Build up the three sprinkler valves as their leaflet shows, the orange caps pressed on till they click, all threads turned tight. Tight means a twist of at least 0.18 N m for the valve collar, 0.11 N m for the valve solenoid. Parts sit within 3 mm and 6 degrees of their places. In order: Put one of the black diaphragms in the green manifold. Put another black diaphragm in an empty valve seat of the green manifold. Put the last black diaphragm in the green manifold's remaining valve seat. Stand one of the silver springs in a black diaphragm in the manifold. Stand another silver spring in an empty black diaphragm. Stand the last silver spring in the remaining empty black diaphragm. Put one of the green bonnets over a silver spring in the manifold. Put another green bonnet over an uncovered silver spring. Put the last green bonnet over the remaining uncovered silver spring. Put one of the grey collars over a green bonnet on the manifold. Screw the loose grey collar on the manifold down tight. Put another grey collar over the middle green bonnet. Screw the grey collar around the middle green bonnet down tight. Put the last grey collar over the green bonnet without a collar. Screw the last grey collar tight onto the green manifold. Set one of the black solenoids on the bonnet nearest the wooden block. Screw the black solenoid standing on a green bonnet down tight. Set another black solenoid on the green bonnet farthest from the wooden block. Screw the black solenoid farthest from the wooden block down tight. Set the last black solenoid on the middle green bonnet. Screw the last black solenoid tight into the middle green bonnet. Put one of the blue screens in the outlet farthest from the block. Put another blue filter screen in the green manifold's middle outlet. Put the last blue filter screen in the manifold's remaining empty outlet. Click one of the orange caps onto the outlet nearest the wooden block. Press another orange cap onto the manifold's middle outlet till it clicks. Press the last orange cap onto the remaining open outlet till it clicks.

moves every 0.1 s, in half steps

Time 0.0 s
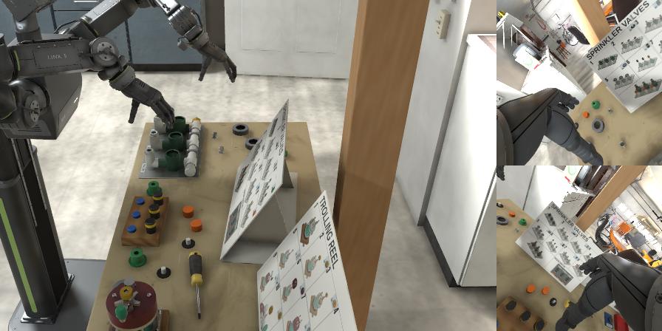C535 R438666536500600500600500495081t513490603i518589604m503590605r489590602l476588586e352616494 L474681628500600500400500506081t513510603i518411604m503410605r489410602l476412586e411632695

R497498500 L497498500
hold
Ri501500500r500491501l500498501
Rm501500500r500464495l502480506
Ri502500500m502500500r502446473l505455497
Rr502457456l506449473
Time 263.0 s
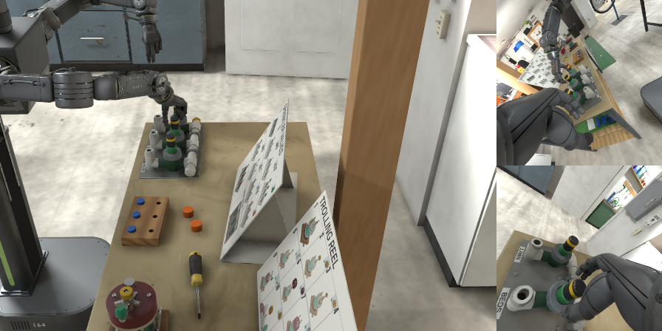C535 R437721634498600499554502584054t514506604i520572605m505573605r492534556l482533550e386654555 L408700713500600500472500596032t513483605i520439605m506439605r491466555l482468550e337659767

hold
hold
hold
R498496499t500503500i500496500m500497500
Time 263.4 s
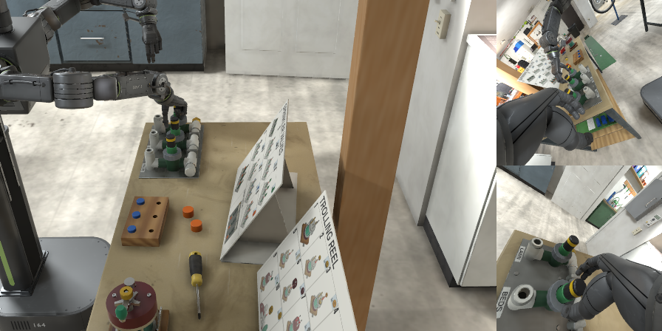C535 R437721634498600498554502584054t513506605i520572605m505573605r492534556l482533550e386654555 L408700713500600500472500596032t513483605i520439605m506439605r491466555l482468550e337659767

Rt500505500i500494500m500495500
Rm500495500
Rt500504500i500495500m500495500
Rt500504500i500495500m500495500
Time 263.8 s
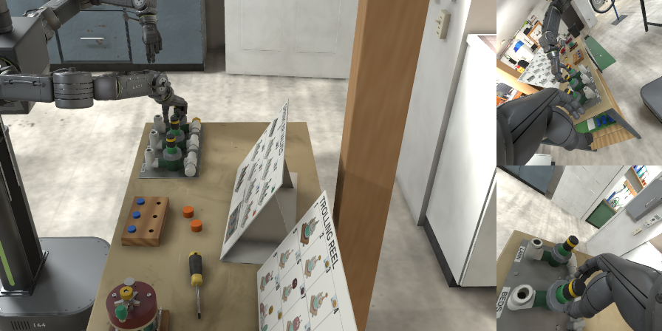C535 R437721634498600498554502584042t513511605i520566605m505566605r492534556l482533550e386654555 L408700713500600500472500596032t513483605i520439605m506439605r491466555l482468550e337659767

Rt500504500i500495500m500495500
Rt500504500i500496500m500495500
Rt499504500i500496500m500495500
Rt499504500i500496500m500495500
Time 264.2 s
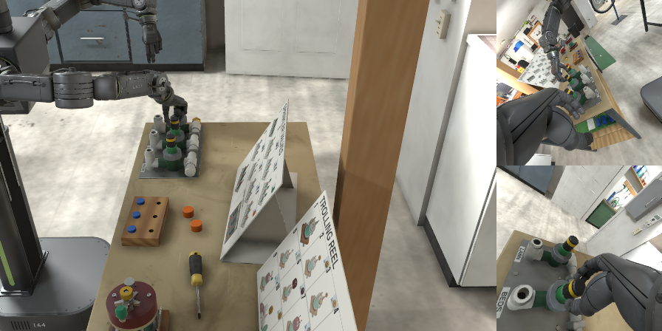C535 R437721634498600498554502584032t513516605i520560605m505561605r492534556l482533550e386654555 L408700713500600500472500596032t513483605i520439605m506439605r491466555l482468550e337659767

Rt500504500i500496500m501500500
R497500498t500505500i500496500m500501500
Rt500505500i500501500
Rt500505500
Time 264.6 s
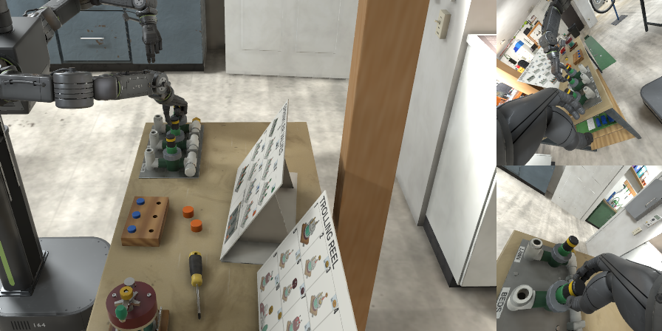C535 R437721634498600498554502584026t513521605i520559605m505562605r492534556l482533550e386654555 L408700713500600500472500596032t513483605i520439605m506439605r491466555l482468550e336659767

Rt500505500
Rt500505500
R498500496500504500500t500502500
R499500494500516500500t501510497i499494499m500494498r500500499l500500499e500480507
R499498492500530500500t502519493i499490498m500489497r500500497l500500498
